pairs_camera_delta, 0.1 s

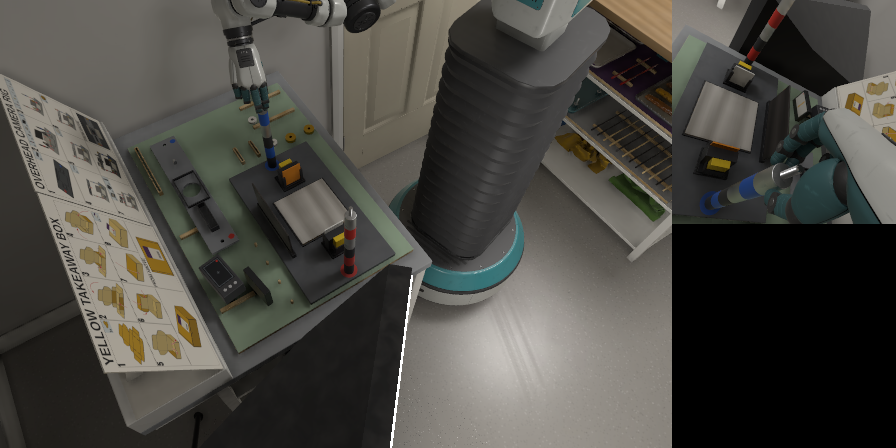R -182 -294 1213, 1 53 85, 26 82 -51, 21, tips 15 28 124, 24 65 126, 7 64 125, -10 40 66, -21 39 60. Base. Camera 1948, -1 -53 -85

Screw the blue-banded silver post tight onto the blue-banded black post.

position x=+1 y=-1 z=+0 rotation rx=-0.3 ry=-0.5 rz=-1.1 grip=-16 thumb thumb_x=+1 thumb_y=+7 thumb_z=-2 index index_x=+0 index_y=-3 index_z=-1 middle middle_x=+0 middle_y=-1 middle_z=-1 ring ring_x=+0 ring_y=+0 ring_z=-2 little little_x=+0 little_y=+1 little_z=-2
